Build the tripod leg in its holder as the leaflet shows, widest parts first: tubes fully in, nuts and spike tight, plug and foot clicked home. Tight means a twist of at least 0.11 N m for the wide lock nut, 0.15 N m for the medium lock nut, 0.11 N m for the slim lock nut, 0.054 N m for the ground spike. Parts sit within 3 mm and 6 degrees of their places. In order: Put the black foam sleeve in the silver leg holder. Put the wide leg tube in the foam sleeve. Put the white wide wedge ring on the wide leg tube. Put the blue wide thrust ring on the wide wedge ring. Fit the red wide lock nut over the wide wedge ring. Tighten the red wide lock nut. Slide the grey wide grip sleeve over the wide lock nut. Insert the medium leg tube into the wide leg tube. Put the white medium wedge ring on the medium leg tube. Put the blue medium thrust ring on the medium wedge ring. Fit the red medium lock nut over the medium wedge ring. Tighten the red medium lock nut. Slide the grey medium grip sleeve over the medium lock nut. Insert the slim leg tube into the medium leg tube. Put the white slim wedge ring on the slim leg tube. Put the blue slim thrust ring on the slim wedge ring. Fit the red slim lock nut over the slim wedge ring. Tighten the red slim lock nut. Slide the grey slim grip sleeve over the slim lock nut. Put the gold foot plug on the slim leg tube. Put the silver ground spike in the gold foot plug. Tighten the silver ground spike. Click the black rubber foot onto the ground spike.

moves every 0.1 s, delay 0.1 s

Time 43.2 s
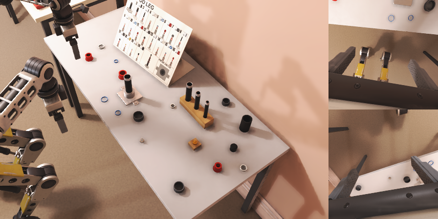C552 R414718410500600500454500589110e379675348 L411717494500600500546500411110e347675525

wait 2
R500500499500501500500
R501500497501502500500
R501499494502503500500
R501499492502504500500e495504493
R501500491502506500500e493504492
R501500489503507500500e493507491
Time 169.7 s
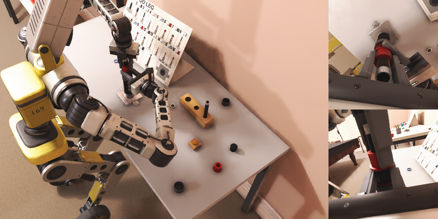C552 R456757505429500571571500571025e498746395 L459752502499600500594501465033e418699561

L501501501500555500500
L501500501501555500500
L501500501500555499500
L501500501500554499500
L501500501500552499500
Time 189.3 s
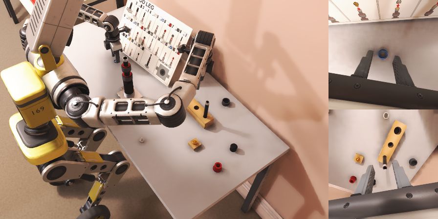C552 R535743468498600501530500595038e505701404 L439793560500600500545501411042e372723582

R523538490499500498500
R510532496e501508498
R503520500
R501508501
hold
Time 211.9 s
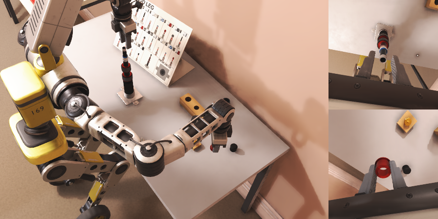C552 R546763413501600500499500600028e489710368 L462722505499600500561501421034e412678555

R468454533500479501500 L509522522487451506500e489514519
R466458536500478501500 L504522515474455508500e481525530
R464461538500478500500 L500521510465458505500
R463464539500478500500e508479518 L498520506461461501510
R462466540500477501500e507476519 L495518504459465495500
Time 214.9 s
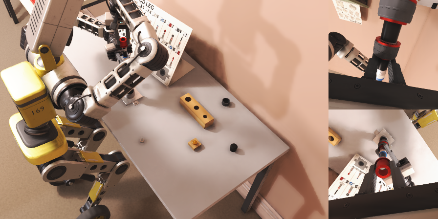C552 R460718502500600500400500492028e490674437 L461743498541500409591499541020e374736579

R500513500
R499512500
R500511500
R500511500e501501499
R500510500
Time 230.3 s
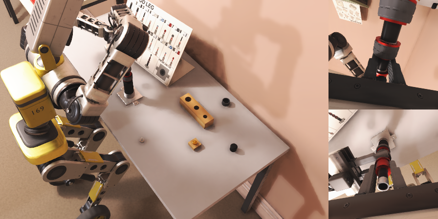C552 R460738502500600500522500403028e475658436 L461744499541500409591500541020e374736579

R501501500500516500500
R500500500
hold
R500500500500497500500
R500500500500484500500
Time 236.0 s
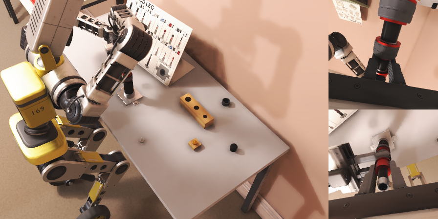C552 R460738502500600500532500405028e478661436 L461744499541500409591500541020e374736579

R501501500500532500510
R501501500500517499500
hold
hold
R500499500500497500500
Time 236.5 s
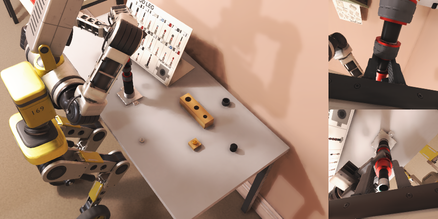C552 R460738502500600500493500400038e472656436 L461743498541500409591499541020e374736579

R499499500500483500500
R500500500499467501500
R500501500499454500500
R500500500500446500500
R500500500501442500500
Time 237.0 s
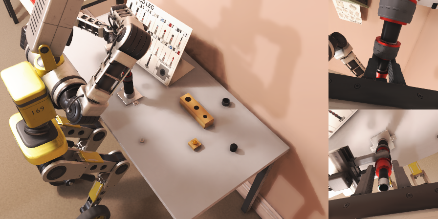C552 R460738502500600499545499411038e477660436 L461743499541500409591499541020e374736579

R501500500500442500500e518517500
R500500500500442500500
R500500500500442500500
R500501500500442500500e513516502
R500500500500442500500
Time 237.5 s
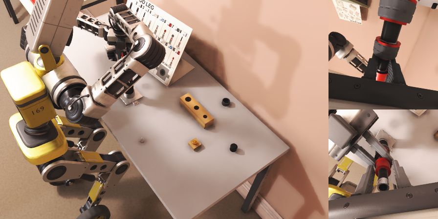C552 R460738502500600500600500499038e487670437 L461743499541500409591499541020e374736579

R500500500500442500500
R500501500500443500500
R499500500500442500500e508515504
R500500500500442500500
R500500500500442500500
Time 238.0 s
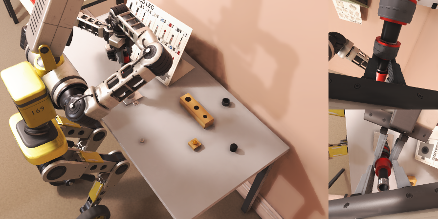C552 R460738502500600501547499588038e493679438 L461743499541500409591499541020e374736579

R500500500499442500500e506513504
R500500500499442500500
R500500500500442500500
R500501500500442500500
R500501500500442500500e504512503
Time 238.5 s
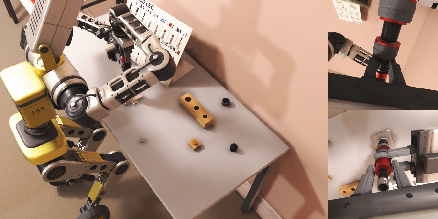C552 R460738502500600500443500582038e497688440 L461744499541500409591499541020e374736579

R500500500500442500500
R500499500500444500500
R500500500500455500500
R500501500500469500462
R500501500500484500500
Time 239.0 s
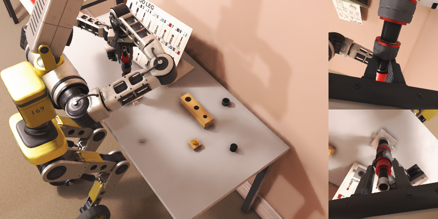C552 R460738502500600500400500501038e499695442 L461743499541500409591499541020e374736579

R500500500
hold
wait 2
R500500500500516500500e498493499
R500500500500534500500
R500500500500547500500
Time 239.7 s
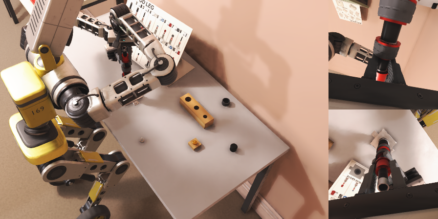C552 R460738502500600500400500502028e499695442 L461743499541500409591500541020e374736579

R500500500500555500500
R501500500500558500500e496485495
R501500500500559500500
R500500500500560500500
R500500500500560500500e494485496
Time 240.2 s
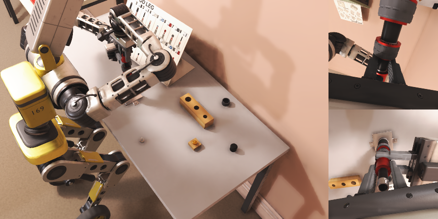C552 R460738502500600500445500584029e497688441 L461743498540500408592499540020e374736579

R500500500500559500500
R500500500500560500500
R500500500500559500500e492483496
R500500500500559500500
R500500500500560500500
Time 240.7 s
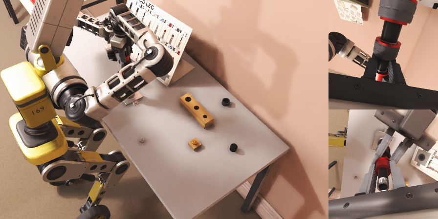C552 R460738502500600500549500587027e494680439 L461743498540500408592499540021e374736579

R500500500500560500500e489482496
R501500500500560500500
R500500500500559500500
R501500500500559500500
R501500500500559500500e483480498
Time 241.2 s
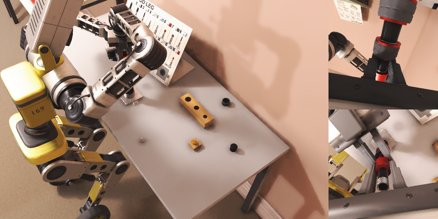C552 R459738502500600500600500496028e488671437 L461743498540500408592500540021e374736579

R501500500500559500500
R500500500500560500500
R501500500500560500500
R501500500499557499500
R501500500499546500500
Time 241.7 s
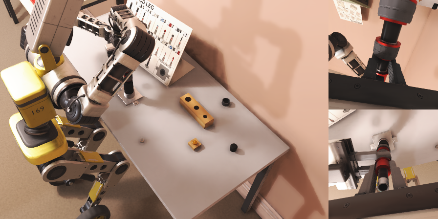C552 R460738502500600501543501410027e479661436 L461743498540500408592500540021e374736579

R500500500500533500500
R500500500500518500500
hold
hold
L501500500500499500520
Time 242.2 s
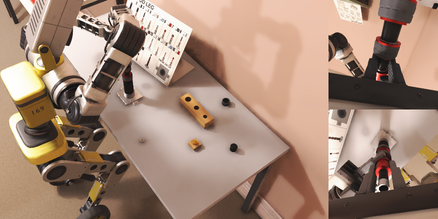C552 R460738502500600500494500400028e474657436 L461744499540500408592499540020e374736579

hold
hold
L500500500500499500500
L500500500
hold
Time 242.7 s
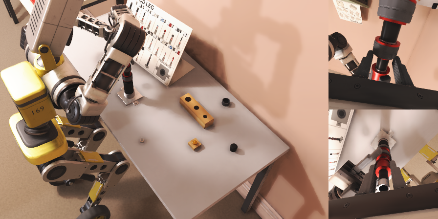C552 R460738502500600500493500400028e474657436 L461743499541500409591499541040e374736579

L499500502
L494500512
L489500522
L486500530
L486499533
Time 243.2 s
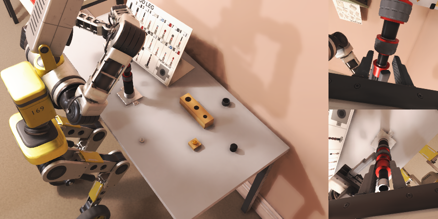C552 R460738502500600500493500400028e474657436 L459743503541500409591500541040e370735580

L487494530
R500500500500500500514 L488485526
L489472524
L490462522
L491463517
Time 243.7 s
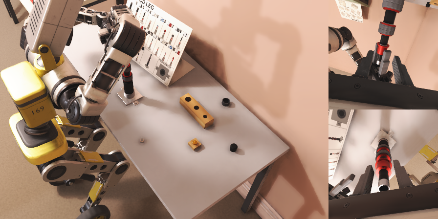C552 R460738502500600500493500400042e474657436 L452737519541500409591500541040e358730580

R500498500e496497500 L493470511
R500486500e494495496 L499484500
R500472500 L504496490
R500463500 L505502490
R501461500
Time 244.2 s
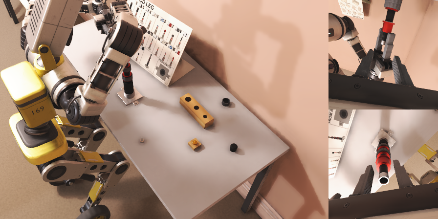C552 R460732502500600500493500400042e472656434 L450724522541500409591499541040e356725580

R507467499500499499500
R518476498500498498500 L500500500
R535488496499497497500
R550497495499495496500
R558505494500494496500
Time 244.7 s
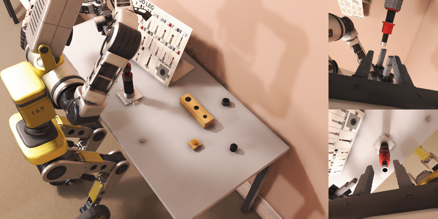C552 R465717501502600500495500400042e472655430 L450725521541500409591499541040e356726580

R560510493500494495514
R560514493500494494500
R559516493500493494500
R559518493501492494500
R559520494501493494500e522523495
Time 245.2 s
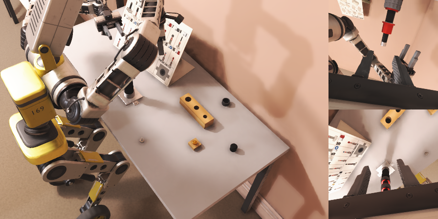C552 R500722498511599500508500400056e483663426 L450725521541500409591500541040e356726580

R557523495501493494500e524527496 Le500497501
R556525495501493494500e523529496
R555526494502492494500
R555528495502492494500
R553531496502493493500
